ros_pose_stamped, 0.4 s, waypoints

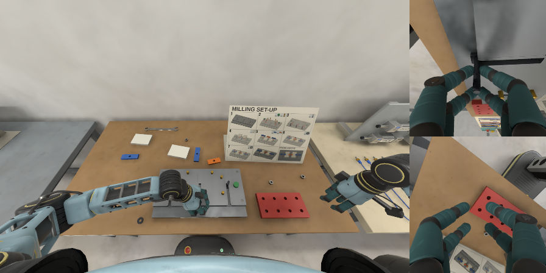R 271 -450 158, 0 0 -100, -57 82 0, 22, tips 19 -19 131, 19 19 131, -19 19 131, -19 -19 131. L 278 6 62, -3 -44 -90, 100 -7 0, 5, tips 19 9 131, 19 -12 131, -19 -6 129, -19 6 129. Base. Head 0 50. Camera 129 -2 669, 65 0 -76, 0 -100 0
right_pose: {position: {x: 0.2714, y: -0.4500, z: 0.1584}, orientation: {x: 0.298, y: -0.954, z: -0.001, w: 0.001}}
right_gripper: {position: 0.0223}
right_thumb: {thumb_x: 0.0186, thumb_y: -0.0192, thumb_z: 0.1307}
right_index: {index_x: 0.0186, index_y: 0.0193, index_z: 0.1309}
right_middle: {middle_x: -0.0186, middle_y: 0.0188, middle_z: 0.1307}
right_ring: {ring_x: -0.0186, ring_y: -0.0193, ring_z: 0.1310}
left_pose: {position: {x: 0.2776, y: 0.0056, z: 0.0617}, orientation: {x: 0.714, y: 0.664, z: -0.163, w: 0.153}}
left_gripper: {position: 0.0053}
left_thumb: {thumb_x: 0.0187, thumb_y: 0.0094, thumb_z: 0.1307}
left_index: {index_x: 0.0186, index_y: -0.0121, index_z: 0.1306}
left_middle: {middle_x: -0.0186, middle_y: -0.0064, middle_z: 0.1294}
left_ring: {ring_x: -0.0186, ring_y: 0.0064, ring_z: 0.1295}
base: {forward: 0.0000, left: 0.0000, turn_left: 0.000}
head: {pan: -0.001, tilt: 0.868}

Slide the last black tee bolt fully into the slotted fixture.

right_pose: {position: {x: 0.2713, y: -0.4499, z: 0.1584}, orientation: {x: 0.298, y: -0.954, z: -0.001, w: 0.001}}
right_gripper: {position: 0.0224}
right_index: {index_x: 0.0186, index_y: 0.0194, index_z: 0.1309}
right_middle: {middle_x: -0.0186, middle_y: 0.0189, middle_z: 0.1307}
right_ring: {ring_x: -0.0186, ring_y: -0.0194, ring_z: 0.1310}
left_pose: {position: {x: 0.2776, y: 0.0056, z: 0.0613}, orientation: {x: 0.714, y: 0.664, z: -0.163, w: 0.153}}
left_gripper: {position: 0.0135}
left_thumb: {thumb_x: 0.0187, thumb_y: 0.0138, thumb_z: 0.1308}
left_index: {index_x: 0.0186, index_y: -0.0163, index_z: 0.1308}
left_middle: {middle_x: -0.0186, middle_y: -0.0106, middle_z: 0.1296}
left_ring: {ring_x: -0.0186, ring_y: 0.0106, ring_z: 0.1296}
base: {forward: -0.0001, left: 0.0000, turn_left: 0.000}
